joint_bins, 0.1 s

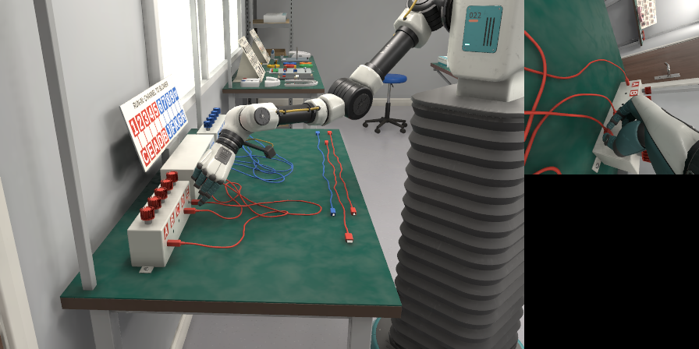R joints 41 13 53 28 -48 -72, 678 -357 48, 39 -38 -84, 70 72 0, 1, tips 16 36 124, 16 58 125, 6 45 62, -10 43 56, -22 42 50. Torso joints 387. Base. Camera 1265 543 507, -62 -71 -35, -75 66 -1

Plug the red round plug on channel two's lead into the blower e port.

128 128 128 128 128 128 0 128 130 127 128 126 127 128 128 128 128 128 128 128 128 128 128 128 128 128
